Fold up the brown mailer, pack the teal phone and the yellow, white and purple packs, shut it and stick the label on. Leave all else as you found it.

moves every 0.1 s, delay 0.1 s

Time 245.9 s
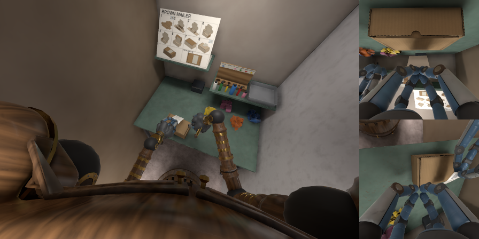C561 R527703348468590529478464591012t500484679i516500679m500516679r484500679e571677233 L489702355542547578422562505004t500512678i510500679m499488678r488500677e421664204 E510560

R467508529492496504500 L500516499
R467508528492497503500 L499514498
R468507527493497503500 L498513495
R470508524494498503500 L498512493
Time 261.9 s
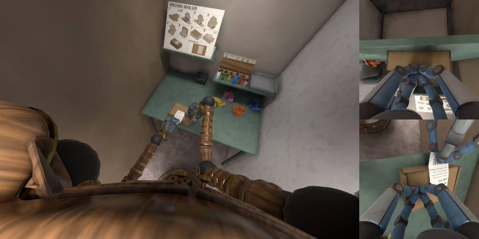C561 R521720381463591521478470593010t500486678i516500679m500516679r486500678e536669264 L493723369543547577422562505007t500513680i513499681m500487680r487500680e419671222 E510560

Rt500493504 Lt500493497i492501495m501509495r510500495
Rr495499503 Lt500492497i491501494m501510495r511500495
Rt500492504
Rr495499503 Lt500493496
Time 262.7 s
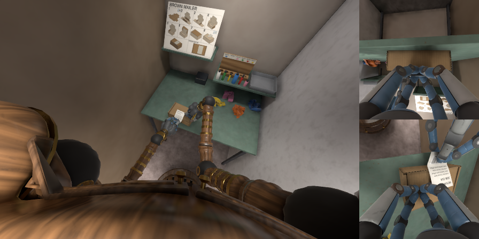C561 R521720381463591521478470593011t500485678i516500679m500516679r485500679e536669264 L493723369542547577422562505004t500512679i512500679m500488679r489500679e419671222 E510560

hold
hold
Rr494500503
hold
hold
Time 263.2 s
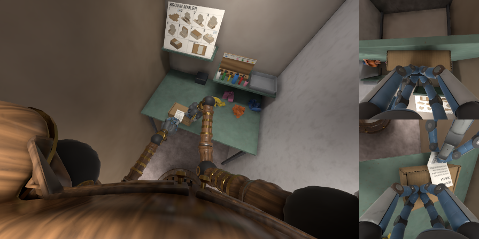C561 R521720381463591521478470593011t500485678i516500679m500516679r484500678e536669263 L493723369542547577422562505004t500512679i512500679m500488679r489500679e419671222 E510560

Rt500490505 L501496499
L501492499
L501490500
L501490501
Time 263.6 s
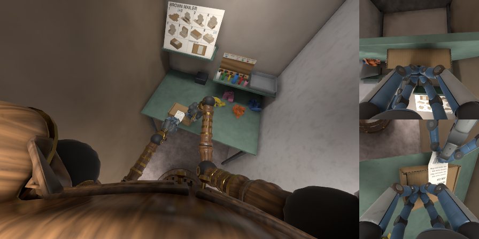C561 R521720381463591521478470593011t500485679i516500679m500516679r484500679e536669263 L493721369543547577422562505004t500512679i512500679m500488679r489500679e419671222 E510560

L501490501
Rr495501503 L502489502t500494497m499508496r510501494
L502488503
Rt500490504 L502488502
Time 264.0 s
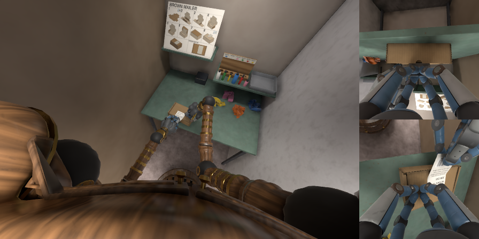C561 R521720381463591521478470593011t500485679i516500679m500516679r484500679e535669264 L493717370542547577422562505004t500512679i512500679m500488679r489500679e419671222 E510560

L502487502
Rt500490504 L503488504
L504488505
L504487505
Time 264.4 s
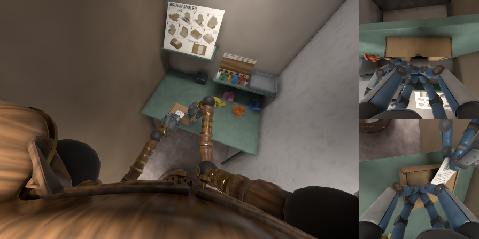C561 R521720381464591521478470593012t500484679i516500679m500516679r484500679e536669264 L494712372542547577422562505004t500512679i512500679m500488679r489500679e420672223 E510560

L504486505
L504488505
L502493503
L501497500
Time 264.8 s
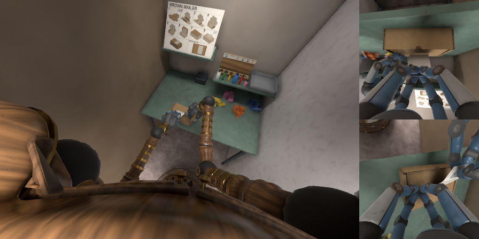C561 R521720381463591521478470593012t500484679i516500679m500516679r484500679e535669263 L496707374542547577422562505004t500512679i512500679m500488679r489500679e422672225 E510560

hold
Rr495502502 Li492500496m498507496r511501494
R501503498 L502499501
R501495498t500491504 L506496509
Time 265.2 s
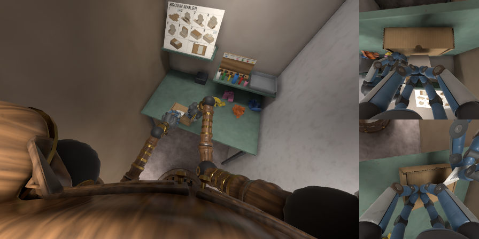C561 R521720381463591521478470593012t500484679i516500679m500516679r484500679e536669263 L496706374542547577422562505004t500512679i512500679m500488679r489500679e422672225 E510560

R501486499499499501500 L511494518m500509495
R503483505t500496502r501499500 L513495520
R506483510498499501500t500506498r504499498e487489522 L512498519
R507487513497498502500t500508497r504499498 L511500517
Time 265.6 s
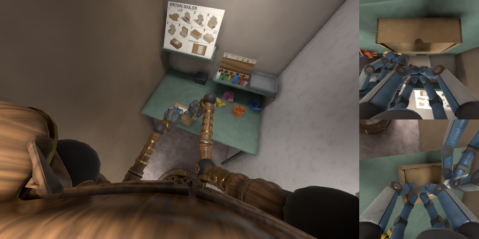C561 R522714382462591520478471593020t500476683i516500679m500516679r481501681e534668265 L500705382543547577422562505004t500512679i512500679m500488679r489500679e426675232 E510560

R507489515496498502500t500507497 L510503515
R505491517496498502500 L506507509
R501493517497498501500 L502510502
R495496515498499501500 L500510497
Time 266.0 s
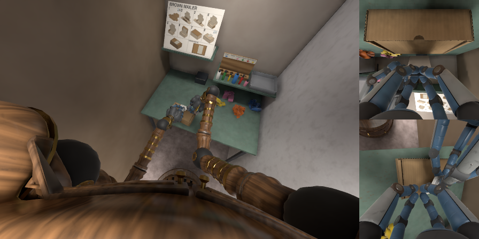C562 R524710389459590513476475594012t500484679i516500679m500516679r484500679e530662278 L503707387543547577422562505004t500512679i512500679m500488679r489500679e430676238 E510560

R490498514 L498510494
R488500514499500500500 L497510493
R488502512 L498510493
R487504511500500500500 L498511494
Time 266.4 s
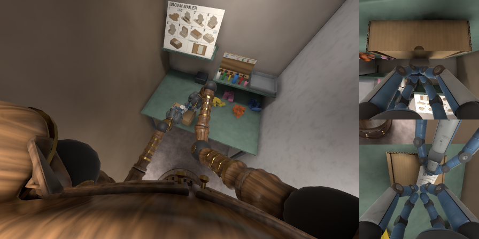C561 R519710396458590510475478594012t500484679i516500679m500516679r484500679e528656286 L502712386543547577422562505004t500512679i512500679m500488679r489500679e429676236 E510560

R487506509500500501500 L498512495
R487508507 L498511495
R488510505 L499510495
R490510504
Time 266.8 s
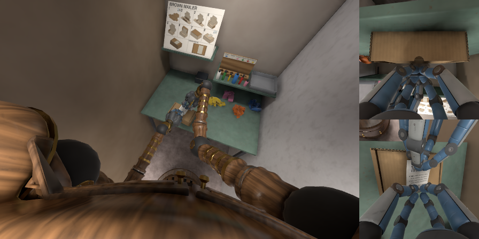C561 R513714400457590509475478594012t500484679i516500679m500516679r484500679e527653290 L501717384542547577422562505004t500512679i512500679m500488679r489500679e428675235 E510560

R492510502 L501501498
R496509500 L501499499t500495497i493499496m499509495r512501493
R500509499
R501508499
